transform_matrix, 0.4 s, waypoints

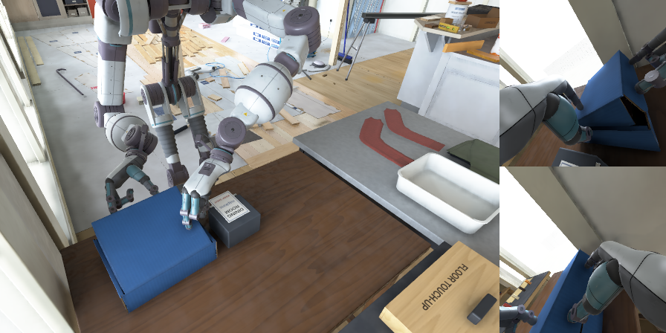R 602 -416 117, 93 5 -35, 5 -100 0, 72, tips 21 -5 153, 21 121 155, 8 55 93. L 735 -296 109, 16 -27 -95, -50 81 -31, 28, tips 21 -25 153, 22 -92 154, 9 -54 93. Base. Camera 1277 -516 736, -64 47 -61, 58 82 3
right matrix: 0.352 0.052 0.935 0.602 0.015 -0.999 0.050 -0.416 0.936 -0.003 -0.352 0.117; gripper: 0.072; thumb: 0.021 -0.005 0.153; index: 0.021 0.121 0.155; middle: 0.008 0.055 0.093
left matrix: -0.853 -0.496 0.162 0.735 -0.522 0.810 -0.266 -0.296 0.001 -0.311 -0.950 0.109; gripper: 0.028; thumb: 0.021 -0.025 0.153; index: 0.022 -0.092 0.154; middle: 0.009 -0.054 0.093
base: 0.000 0.000 0.000

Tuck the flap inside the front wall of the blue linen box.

right matrix: 0.344 0.052 0.937 0.606 0.018 -0.999 0.049 -0.417 0.939 0.000 -0.345 0.115; thumb: 0.023 -0.004 0.154
left matrix: -0.855 -0.494 0.158 0.734 -0.519 0.812 -0.266 -0.297 0.003 -0.310 -0.951 0.108; gripper: 0.026; index: 0.022 -0.088 0.155
